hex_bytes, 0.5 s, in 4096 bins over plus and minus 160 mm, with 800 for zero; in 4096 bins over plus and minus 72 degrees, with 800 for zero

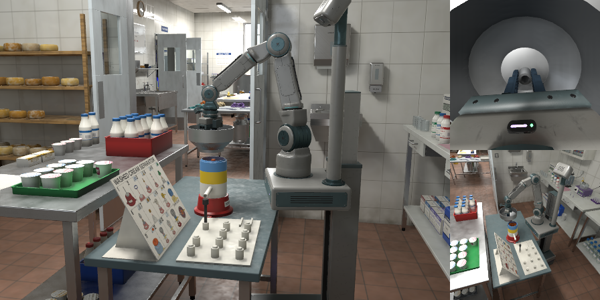R -63 328 1926, 0 100 1, 64 -1 77, 25. Base. Camera 609, 0 18 98, 100 0 0

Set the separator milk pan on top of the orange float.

54E5AC841800800800FFA800800800
